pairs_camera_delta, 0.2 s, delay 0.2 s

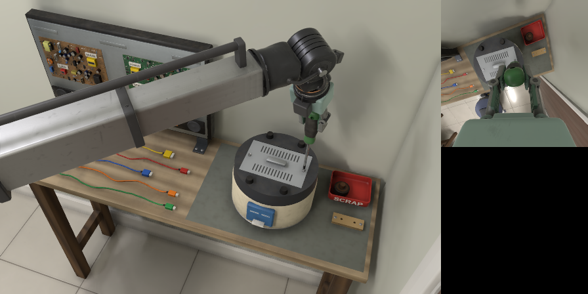R 202 -58 964, 20 44 87, 81 42 -40, 32. Base. Camera 986, 0 -68 -73

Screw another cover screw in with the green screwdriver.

position x=-1 y=+1 z=+6 rotation rx=+0.2 ry=+40.4 rz=+44.7 grip=-32 | base forward=+0 left=+0 turn_left=+0.0
